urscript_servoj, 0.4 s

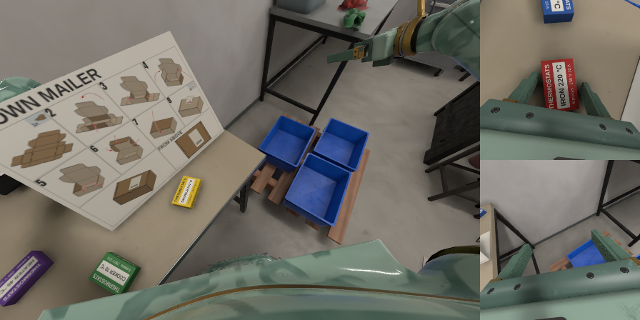R joints 60 73 -32 102 99 -57 12, 635 -395 987, 78 34 -53, 40 -92 0, 106. L joints 79 50 -64 68 106 -69 -8, 688 352 797, 42 -33 -85, -61 -79 0, 75. Torso joints 200. Base. Camera 197 -12 1217, 51 -9 -85, -17 -98 0
servoj([1.0458, 1.2809, -0.5521, 1.7749, 1.7301, -0.9889, 0.2025]) # right
rq_move(9) # right
servoj([1.3715, 0.8767, -1.1238, 1.1907, 1.8537, -1.2098, -0.1441]) # left
rq_move(82) # left
set_torso([0.200])
set_base([0.000, 0.000, 0.0000])

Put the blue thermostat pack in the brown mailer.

servoj([1.3726, 0.8741, -1.1235, 1.1862, 1.8547, -1.2120, -0.1452]) # left
rq_move(92) # left
